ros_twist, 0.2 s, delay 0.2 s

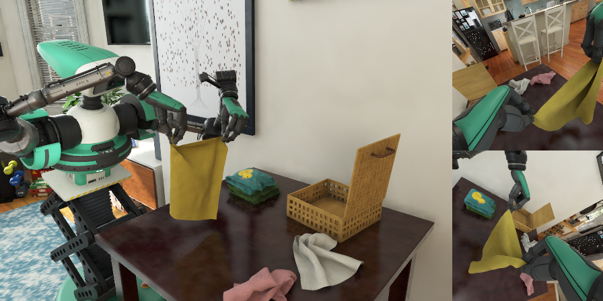R 542 -10 1082, 12 -6 -99, 55 84 1, 0, tips 15 41 125, 25 51 126, 6 49 126, -10 43 56, -22 42 51. L 540 204 1030, -7 -36 -93, -98 18 0, 0, tips 14 -41 125, 24 -49 125, 4 -45 124, -10 -43 56, -22 -42 51. Camera 1264 -603 1352, -63 71 -32, 75 66 -3

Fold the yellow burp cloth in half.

right_twist: {linear: {x: 0.029, y: -0.013, z: -0.023}, angular: {x: 0.11, y: 0.06, z: -0.56}}
right_gripper: {position: 0.000}
right_thumb: {thumb_x: 0.000, thumb_y: 0.000, thumb_z: 0.000}
right_index: {index_x: 0.000, index_y: 0.000, index_z: 0.000}
right_middle: {middle_x: 0.000, middle_y: 0.000, middle_z: 0.000}
right_ring: {ring_x: 0.000, ring_y: 0.000, ring_z: 0.000}
right_little: {little_x: 0.000, little_y: 0.000, little_z: 0.000}
left_twist: {linear: {x: 0.029, y: -0.004, z: 0.011}, angular: {x: 0.20, y: -0.05, z: 0.09}}
left_gripper: {position: 0.000}
left_thumb: {thumb_x: 0.000, thumb_y: 0.000, thumb_z: 0.000}
left_index: {index_x: 0.000, index_y: 0.000, index_z: 0.000}
left_middle: {middle_x: 0.000, middle_y: 0.000, middle_z: 0.000}
left_ring: {ring_x: 0.000, ring_y: 0.000, ring_z: 0.000}
left_little: {little_x: 0.000, little_y: 0.000, little_z: 0.000}
